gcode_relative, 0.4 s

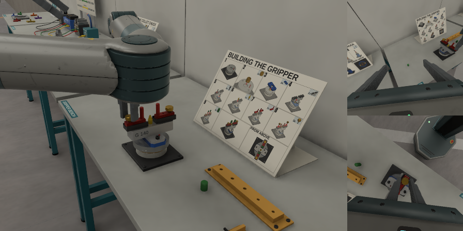R 534 -152 952, -1 0 -100, -44 90 0, 29. L 481 332 1194, 71 -24 -66, -36 -93 -4, 128. Base. Camera 229 -941 1353, 45 78 -43, 87 -50 0

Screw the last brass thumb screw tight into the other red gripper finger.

T1 G91 G1 X0.0 Y-0.3 Z0.5 A0.0 B0.1 C0.0 S0.3
